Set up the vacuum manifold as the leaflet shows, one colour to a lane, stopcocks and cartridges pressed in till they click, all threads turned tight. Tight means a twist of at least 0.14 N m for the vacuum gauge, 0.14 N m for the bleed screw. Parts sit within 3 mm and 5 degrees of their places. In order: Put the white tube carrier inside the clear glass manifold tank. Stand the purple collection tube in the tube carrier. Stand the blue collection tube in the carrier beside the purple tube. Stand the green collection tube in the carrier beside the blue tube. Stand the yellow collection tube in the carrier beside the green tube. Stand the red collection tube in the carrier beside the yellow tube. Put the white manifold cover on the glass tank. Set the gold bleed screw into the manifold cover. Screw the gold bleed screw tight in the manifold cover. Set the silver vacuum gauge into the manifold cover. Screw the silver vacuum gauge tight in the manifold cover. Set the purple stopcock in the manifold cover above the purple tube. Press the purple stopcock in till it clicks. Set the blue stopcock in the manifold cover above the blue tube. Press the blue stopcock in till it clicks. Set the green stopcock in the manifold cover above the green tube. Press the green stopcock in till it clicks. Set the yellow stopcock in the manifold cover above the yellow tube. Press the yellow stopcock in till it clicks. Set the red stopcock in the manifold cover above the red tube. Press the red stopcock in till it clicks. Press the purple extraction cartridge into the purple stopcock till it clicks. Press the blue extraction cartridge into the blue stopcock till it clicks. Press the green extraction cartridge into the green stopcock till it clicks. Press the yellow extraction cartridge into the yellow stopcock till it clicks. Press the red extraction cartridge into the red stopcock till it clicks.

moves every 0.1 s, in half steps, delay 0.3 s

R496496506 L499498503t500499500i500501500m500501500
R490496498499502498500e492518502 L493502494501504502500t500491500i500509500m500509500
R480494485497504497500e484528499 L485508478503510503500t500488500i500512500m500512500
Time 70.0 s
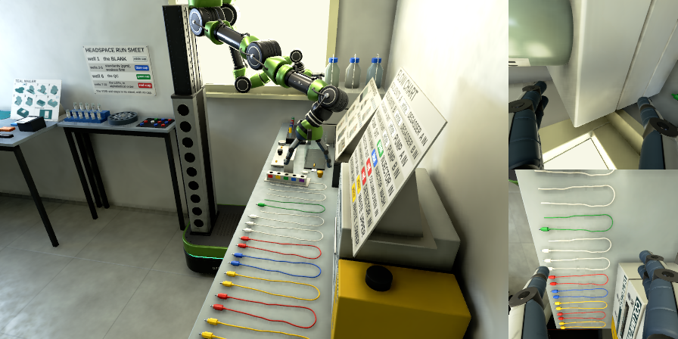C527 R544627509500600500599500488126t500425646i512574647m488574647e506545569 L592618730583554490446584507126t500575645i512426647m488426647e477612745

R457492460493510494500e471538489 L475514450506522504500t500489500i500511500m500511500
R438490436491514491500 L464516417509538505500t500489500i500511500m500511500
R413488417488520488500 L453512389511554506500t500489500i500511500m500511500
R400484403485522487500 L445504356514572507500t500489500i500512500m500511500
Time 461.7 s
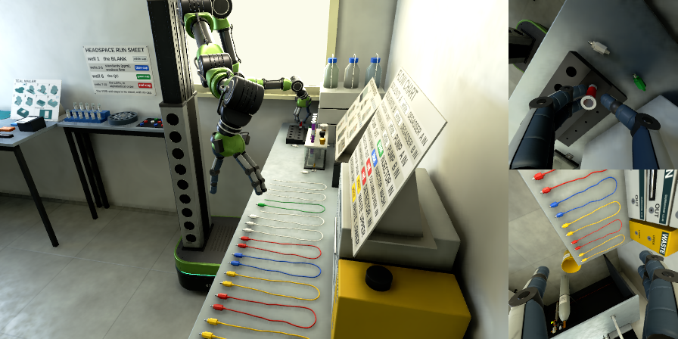C527 R487605430514595471586474456126t500425646i512574647m488574647e467549521 L564668728490599496590511542017t500518645i512484647m488483646e469600713

Lt500496500i500506499m500505500
Lt500496500i500506500m500505500
Lt500499500i500501500m500501500
Lt500495497i500503498m500503498
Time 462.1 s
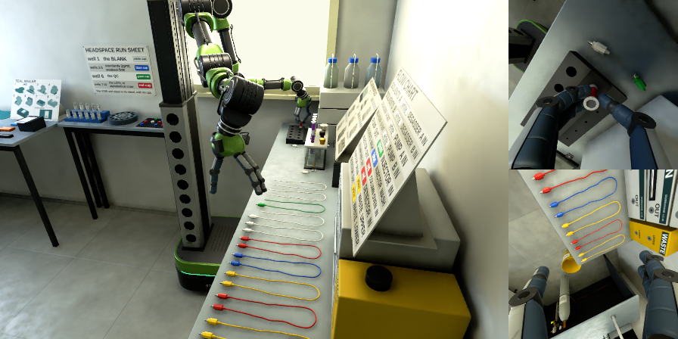C527 R487605430514595471586474456126t500425646i512574647m488574647e467549521 L564668728490599496590511542008t500514645i512491647m488487647e469600713

Lt500491496i500506497m500506497
Lt500489495i500508496m500508496
Lt500491496
Lm500509497
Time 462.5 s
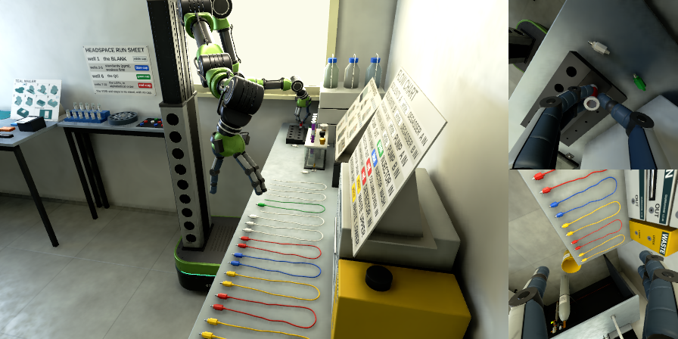C527 R486605430514595471586474456126t500425646i512574647m488574647e467549521 L564668728490599496590511542005t500513645i512492647m488488647e469600713

hold
hold
Lt500496499i500503499m500504499
Lt500501500i500499500m500500499
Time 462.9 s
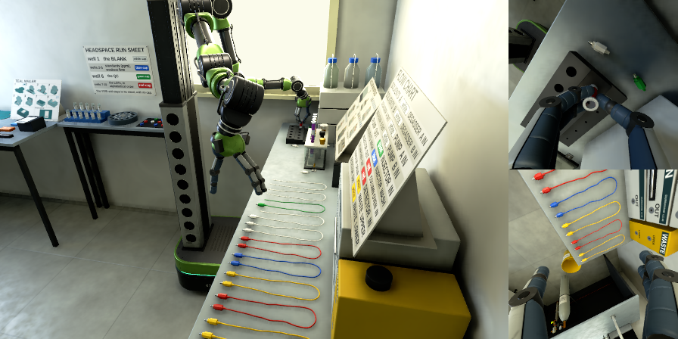C527 R487605430514595471586474456126t500425646i512574647m488574647e467549521 L564668728490599496590511542003t500511644i512493646m488489646e469600713

Lt500502500i500498500m500499499
Lt500503500i500496500m500497500
Lt500503500i500496500m500496500
Lt500508500i500487500m500492500
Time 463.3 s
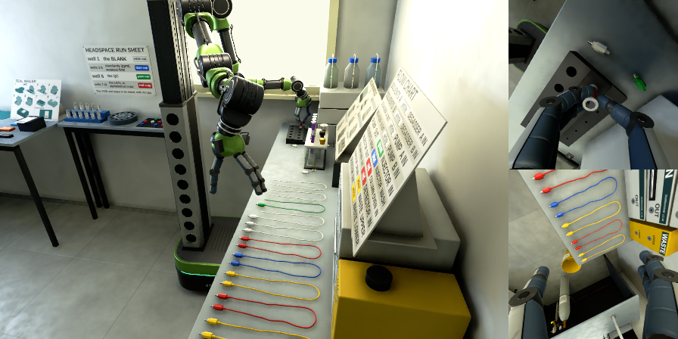C527 R487605430514595471586474456126t500425646i512574647m488574647e467549521 L564668728490599496590511542005t500513645i512493646m488488647e469600713

Lt500508500i500487500m500492500
hold
Lt500503501i500495501
Lm500499500
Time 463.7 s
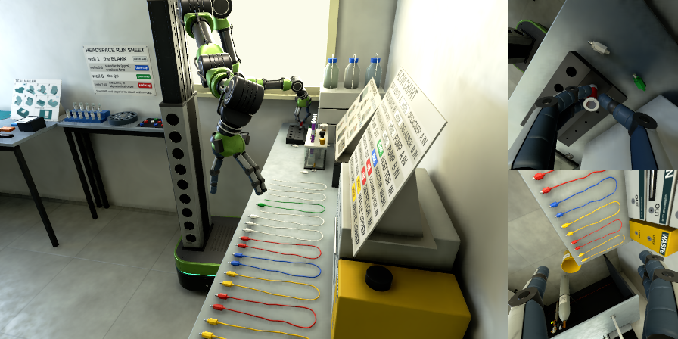C527 R487605430514595471586474456126t500425646i512574647m488574647e467549521 L564668728490599496590511542013t500516645i512488646m488484646e469600713

Lt500501501
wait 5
L498480501
L496462502499500498500
L498446501
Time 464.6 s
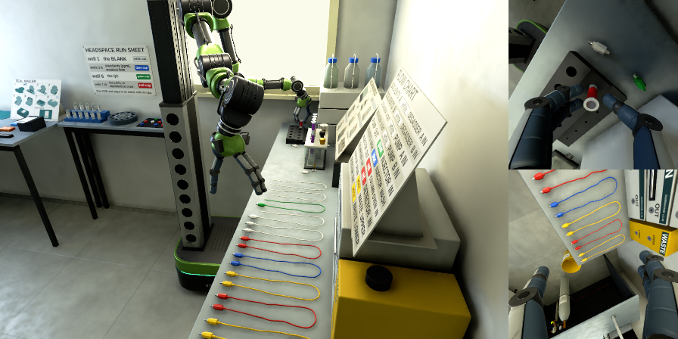C527 R487605430514595471586474456126t500425646i512574647m488574647e467549521 L564668728490599496590511542028t500523646i512478647m488478646e469600713

L496446502
L497458503
hold
hold
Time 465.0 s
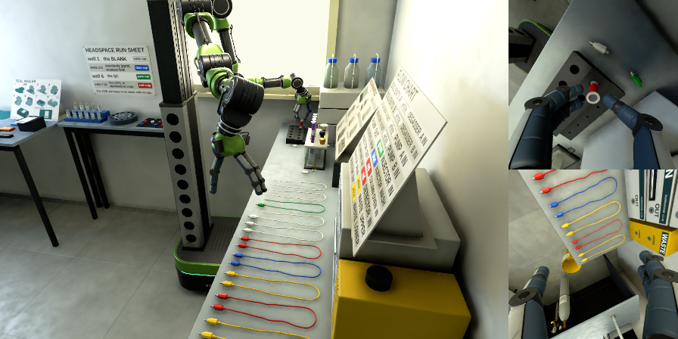C527 R487605430514595471586474456126t500425646i512574647m488574647e467549521 L564662728491599495590510542028t500523646i512478647m488478646e468600713

hold
hold
hold
L498500501
hold
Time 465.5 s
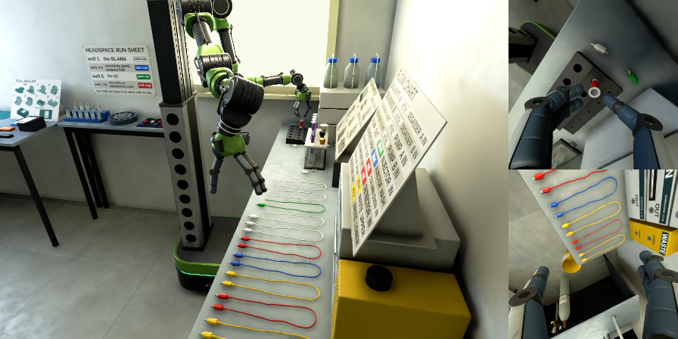C527 R487605430514595471586474456126t500425646i512574647m488574647e467549521 L564658728491599495590510542028t500523646i512478647m488478646e467600713

hold
L500500500
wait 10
L503514501
L505528502
L505542502
L503546503
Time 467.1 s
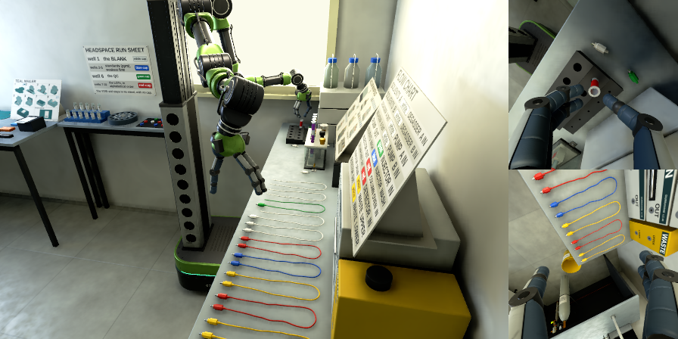C527 R487605430514595471586474456126t500425646i512574647m488574647e467549521 L564658728491599495590510542028t500523646i512478647m488478646e468600713

L501540502
L499530503
L497518503
hold
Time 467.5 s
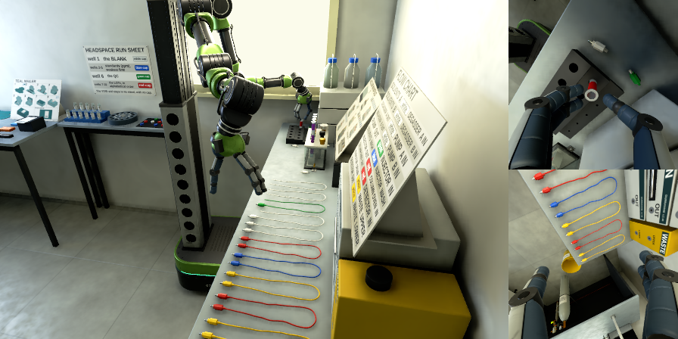C527 R487605430514595471586474456126t500425646i512574647m488574647e467549521 L565664728491599495590511542028t500523646i512478647m488478646e469600713

hold
hold
hold
Lt500494500i500505500m500505500
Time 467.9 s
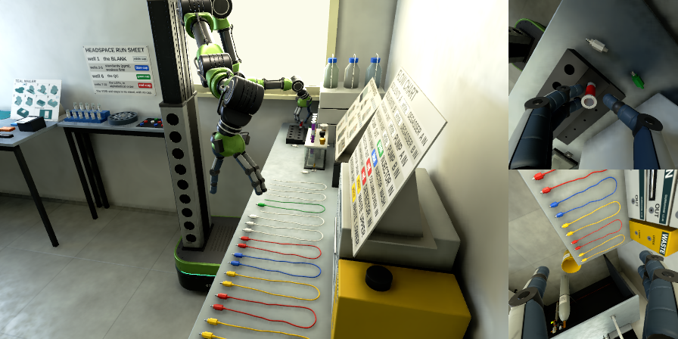C527 R487605430514595471586474456126t500425646i512574647m488574647e467549521 L565667728491599495590510542028t500523646i512478647m488478646e469600713

hold
Lt500494500i500506500
Lt500494500i500506500m500505500
Lt500494500i500506500m500505500
Lt500494500i500506500m500505500
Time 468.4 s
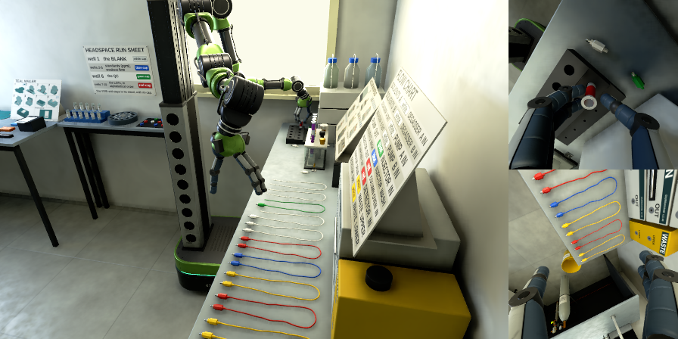C527 R487605430514595471586474456126t500425646i512574647m488574647e467549521 L565668728491599495590510542019t500518646i512482647m488482647e469600713

Lt500494500i500506500m500505500
Lt500494500i500506500m500505500
Lt500498499i500502499m500501500
Lt500494497i500505497m500503498
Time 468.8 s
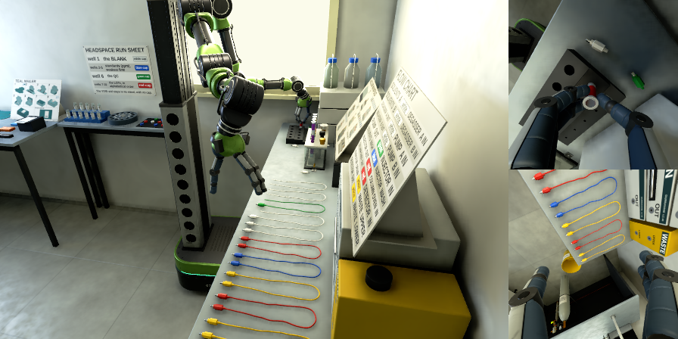C527 R487605430514595471586474456126t500425646i512574647m488574647e467549521 L565668728491599495590510542007t500512646i512488647m488487647e469600713

L498500501t500490495i500507496m500506497
Lt500488494i500509496m500508496
Lm500508497
Li500509497m500508497
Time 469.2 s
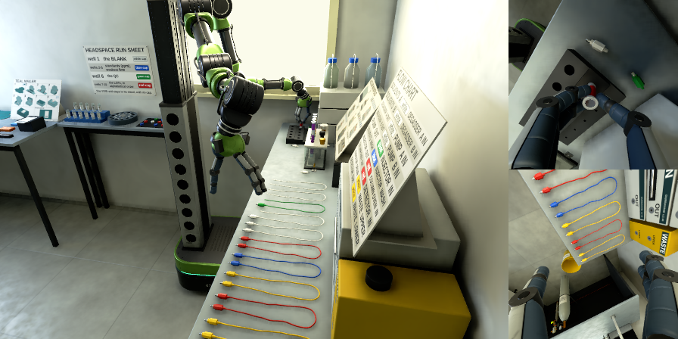C527 R487605430514595471586474456126t500425646i512574647m488574647e467549521 L565668728491599495590510542005t500511646i512489647m488487647e469600713

Lt500491496
hold
hold
L500482500502500499500
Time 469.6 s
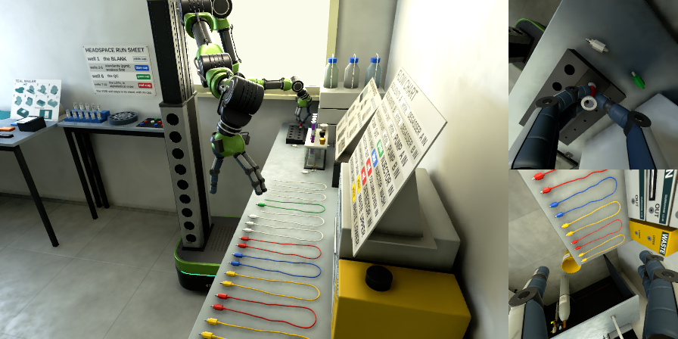C527 R487605430514595471586474456126t500425646i512574647m488574647e467549521 L565668728491599495590510542003t500509645i512489647m488488646e469600713

L499462498504500500500
L497428495506498499500
L494402487506498499500
L499378474504502498500
L503366459500506500500
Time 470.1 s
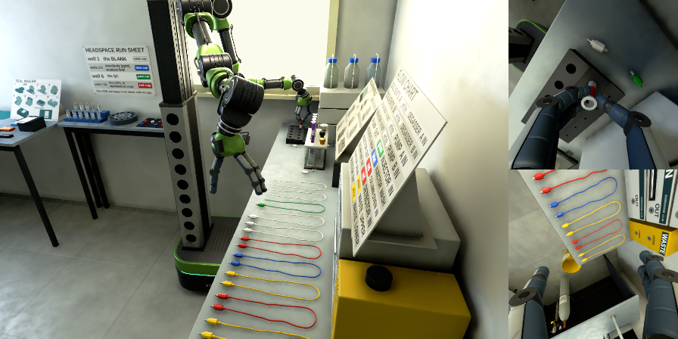C527 R487605431514595471586474456126t500425646i512574647m488574647e467549521 L565663728491600497590509542003t500509645i512489647m488488646e469600713

L505362438497510499500
L503366421496512502500
L501374407496516500500
L498388395496518500500
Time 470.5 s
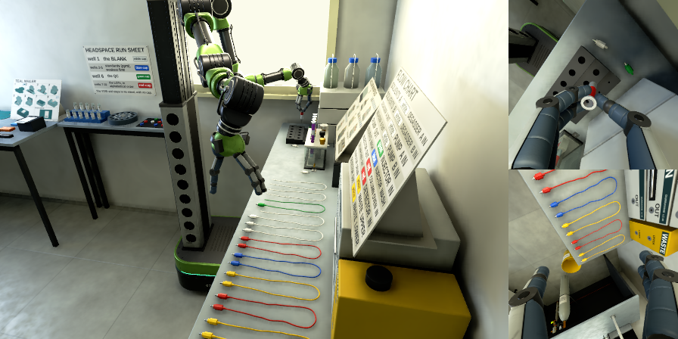C527 R486605430514595471586474456126t500425646i512574647m488574647e467549521 L566643722492600499591508541003t500509645i512489647m488488646e469600712

L489414377497520497500
L483436363498522496500
L482450352499524494500
L490454350501526493500
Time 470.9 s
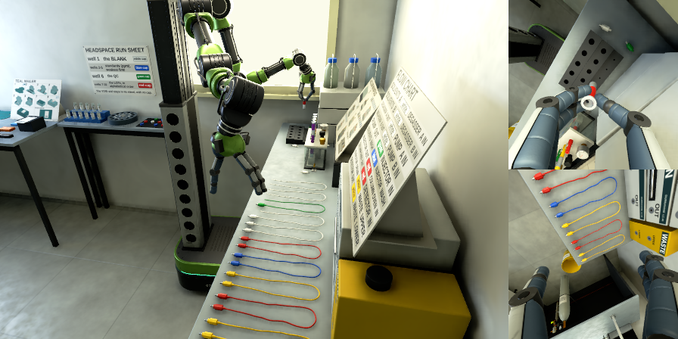C527 R487605430514595471586474456126t500425646i512574647m488574647e467549521 L566624705492600498594508532003t500509645i512489647m488488646e474599709

L509476353500526496500
L527502358501524502500
L541524360500522509500
L545530364499520512500t500492497i500510496m500509497
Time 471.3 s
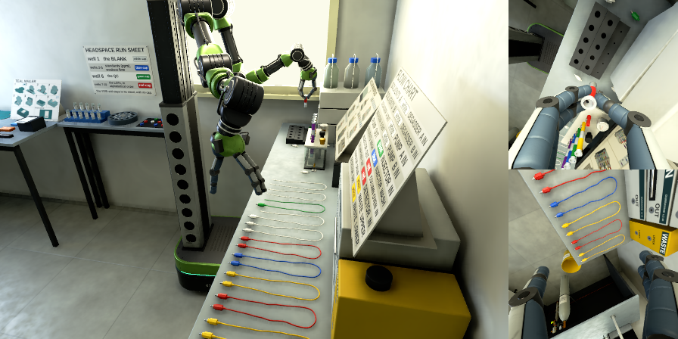C527 R486605430514595471586474456126t500425646i512574647m488574647e467549521 L565617682496600500598504519003t500509645i512489647m488488646e476598704

L535522376498520510500
L521510393496518506500
L508502421496514502500
L500502447
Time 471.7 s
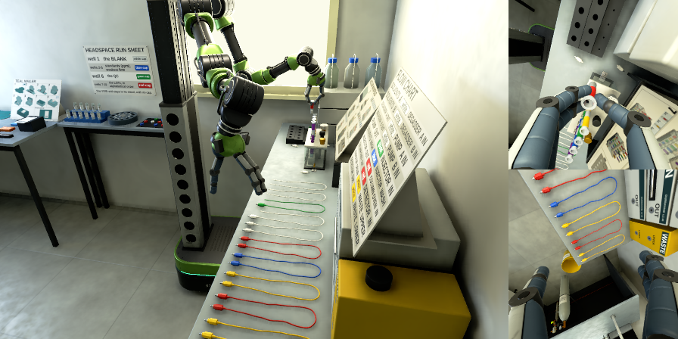C527 R487605430513595471586474456126t500425646i512574647m488574647e467549521 L572621662491600501599509509003t500509645i512489647m488488646e485595697

L500504471t500494498i500507497m500505498
L498508486499502498500
L500506496
Lt500493497i500506497
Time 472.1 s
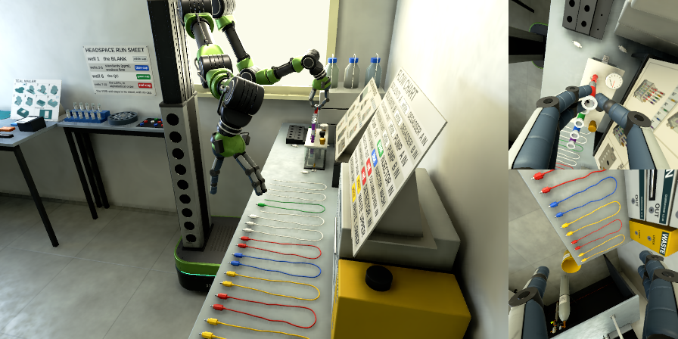C527 R486605430514595471586474456126t500425646i512574647m488574647e467549522 L574622649489599501599511501003t500510645i512490647m488489646e491591690

hold
hold
hold
hold
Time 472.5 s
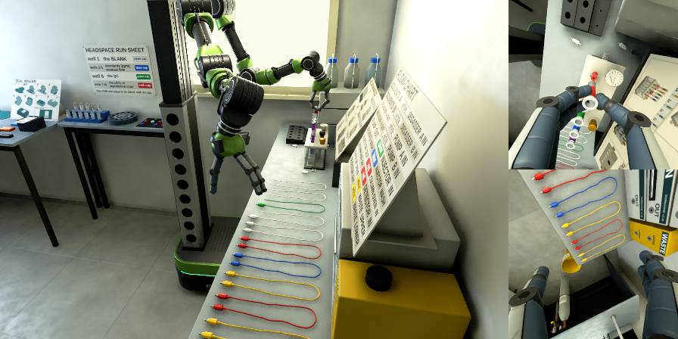C527 R487605430514595471586474456126t500425646i512574647m488574647e467549522 L574623648490599501599510501004t500510646i512490646m488489646e491591690

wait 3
L497504508496500495500
L494510511491500491500
L492514517488500488500
L490516516488500488500
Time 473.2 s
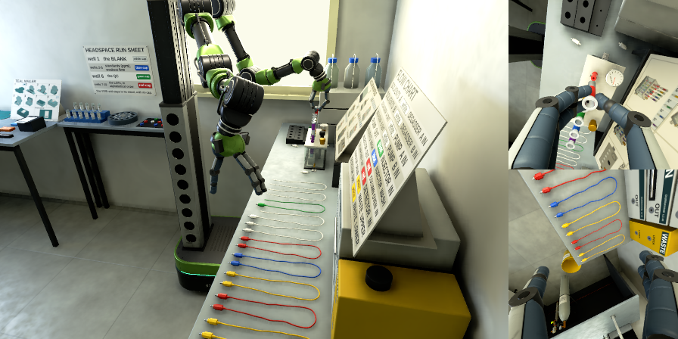C527 R487605430514595471586474456126t500425646i512574647m488574647e467549521 L574623648490599501599510501004t500510646i512489646m488488646e491591690

L492516512
L494516507493500494500
L497514503
hold
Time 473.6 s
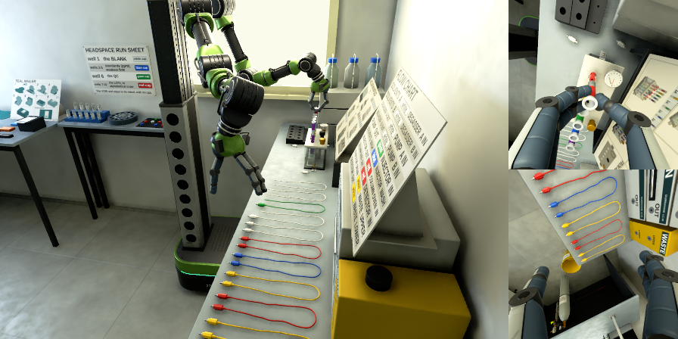C527 R487605430514595471586474456126t500425646i512574647m488574647e467549522 L573625649495600496600505500004t500510646i512489646m488488646e486593693

L498506501
hold
L496504502
L497504503
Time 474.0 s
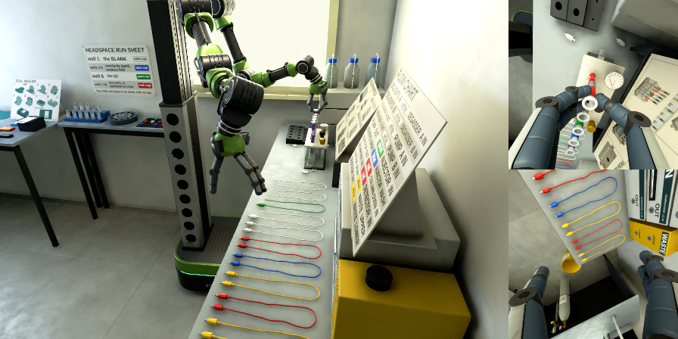C527 R487605430514595471586474456126t500425646i512574647m488574647e467549521 L573628650497600493600503500004t500510646i512489646m488488646e484595695

L497506503
L497506503
Lt500492497m500507497
Lt500491496i500507498
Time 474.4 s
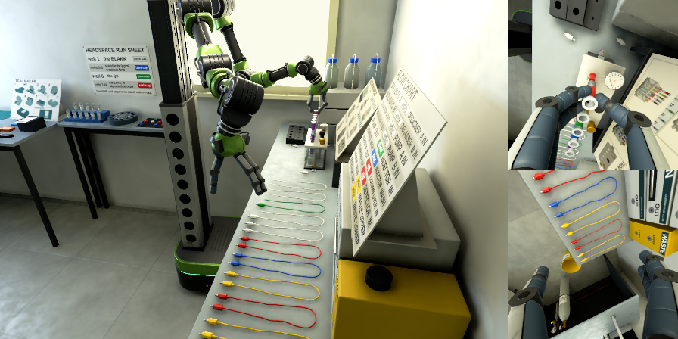C527 R486605430514595471586474456126t500425646i512574647m488574647e467549521 L573628649498600493600502500004t500510645i512490646m488488646e484595695

Lt500490496i500508498m500508497
Li500508497
hold
hold
L499510503t500485493i500513495m500512495
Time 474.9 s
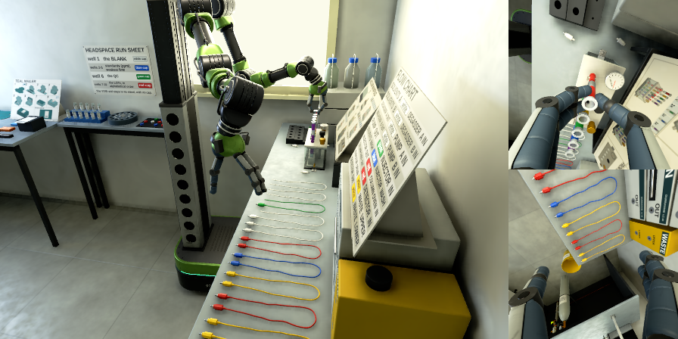C527 R486605430514595471586474456126t500425646i512574647m488574647e467549521 L573628650498600493600502500003t500510645i512490646m488489646e484595695

L499516503t500479488i500517492m500517492
L499520503
L497524503t500480489i500517492
L496528502i500518492
L496530502
L496532502
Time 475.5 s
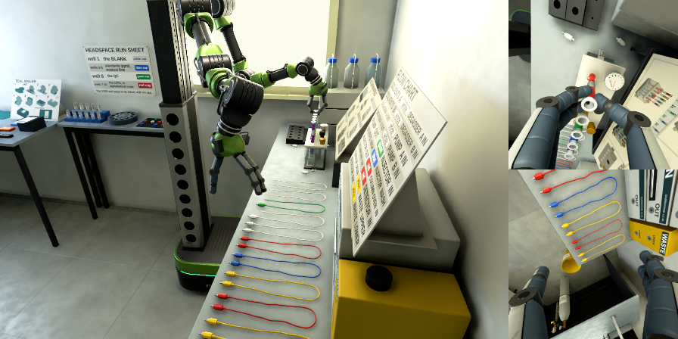C527 R486605430514595471586474456126t500425646i512574647m488574647e467549521 L573629650498600493600502500001t500508644i512490646m488489645e484595695

L496530502
L497532503
L495532504
hold
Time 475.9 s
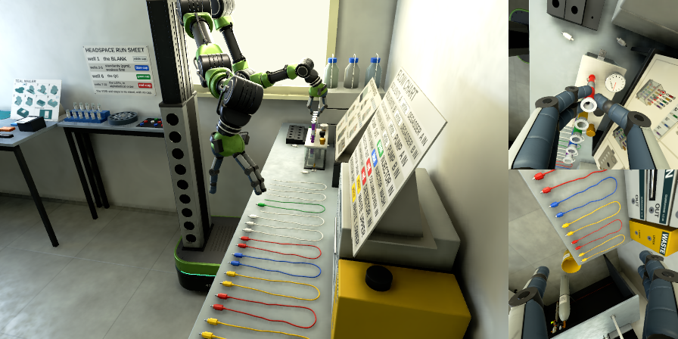C527 R486605431514595471586474456126t500425646i512574647m488574647e467549521 L573631649498600493600502500001t500508644i512490646m488489645e483595695

hold
hold
hold
hold
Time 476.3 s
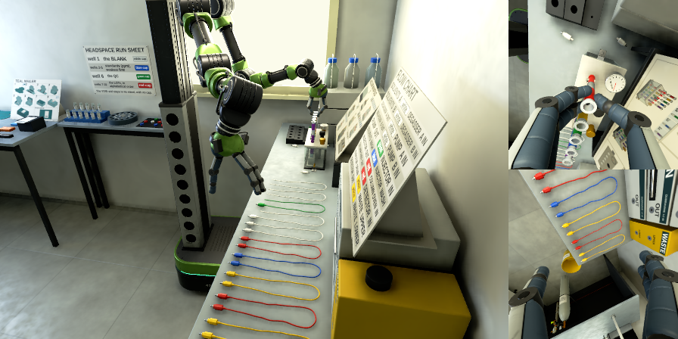C527 R486605431514595471586474456126t500425646i512574647m488574647e467549521 L573632649498600493600502500001t500508644i512490645m488490645e484595695

Lt500490495i500509497m500508497
Lt500499500i500501500m500501500
Lt500501500i500499500m500499500
Lt500502500i500497500m500497500
L497512503t500503499i500496500m500496500
Lt500510500i500491500m500492500
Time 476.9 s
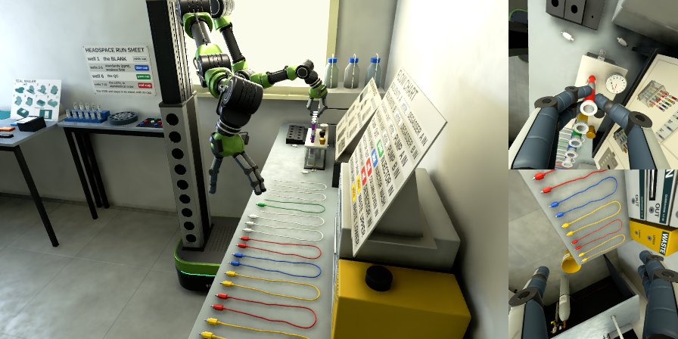C527 R486605430514595471586474456126t500425646i512574647m488574647e467549521 L573634649497600493600503500004t500510644i512489645m488489645e483595695

Lt500511501i500490501m500490501
Li500491501m500489501
Li500496501m500495501
Lt500502501i500500501m500500501
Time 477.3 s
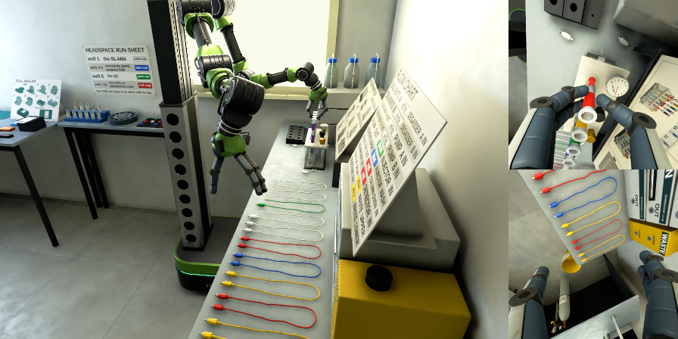C527 R487605430514595471586474456126t500425646i512574647m488574647e467549521 L573635650497600493600503500019t500517644i512482645m488481645e482595696

Lm500503501
hold
hold
L497498503
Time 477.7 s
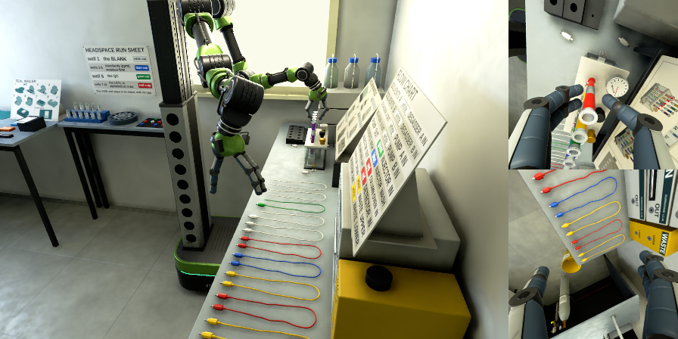C527 R487605430514595471586474456126t500425646i512574647m488574647e467549521 L573635650497600493600503500027t500522645i512478647m488477646e482595696

hold
L496500506
hold
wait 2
L499484503
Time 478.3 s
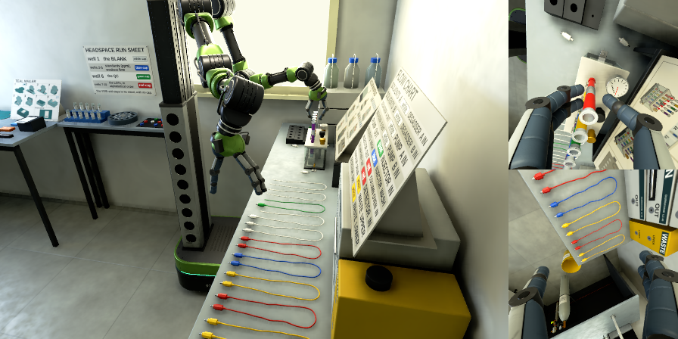C527 R487605430514595471586474456126t500425646i512574647m488574647e467549521 L573635650497600493600503500026t500522646i512479647m488479647e482595696

L499466503
L498444501
L498430501
L496416502
L494406505
